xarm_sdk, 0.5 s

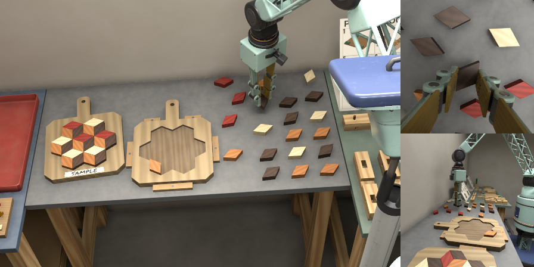R 730 370 867, 0 1 -100, -58 82 0, 33. Base. Camera -634 521 2285, 65 3 -76, -3 -100 -6
arm.set_servo_cartesian([730.1, 369.6, 867.4, 179.8, 0.2, -144.8])
arm.set_gripper_position(160)
base.move(0.0, 0.0, 0.0)

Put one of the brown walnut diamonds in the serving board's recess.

arm.set_servo_cartesian([658.3, 460.3, 885.7, 179.8, -0.2, -159.6])
arm.set_gripper_position(118)
base.move(0.1, 0.2, 0.0)
